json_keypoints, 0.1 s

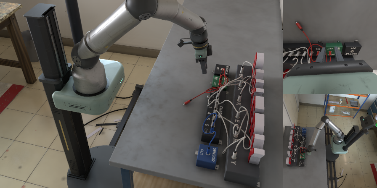R 519 218 938, 23 1 -97, -7 100 0, 30. Base. Camera 589 -947 1764, -24 72 -65, 96 28 -4
{"arm": {"points": [491.2, 216.2, 1055.0, 520.8, 193.2, 938.3, 517.3, 242.7, 938.2]}, "base": [0.0, 0.0, 0.000]}

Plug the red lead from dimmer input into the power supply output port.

{"arm": {"points": [502.3, 197.1, 1057.0, 518.5, 174.6, 937.7, 510.6, 223.6, 937.7]}, "base": [0.0, 0.2, 0.000]}
